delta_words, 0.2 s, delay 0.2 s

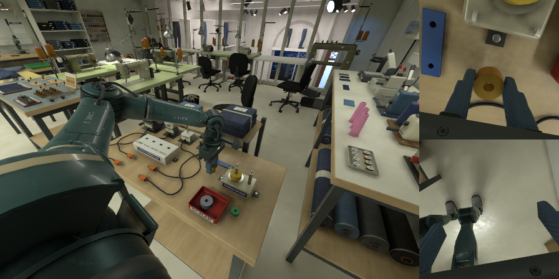R 481 320 -51, 0 100 0, 74 0 -67, 110. L 9 461 465, -1 100 -1, -53 -1 -85, 33. Base. Head 42 35. Camera 502, 0 57 82, 100 0 0

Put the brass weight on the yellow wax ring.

R right 0 L right 44 up 71 near 26 tipaway 0 close 33
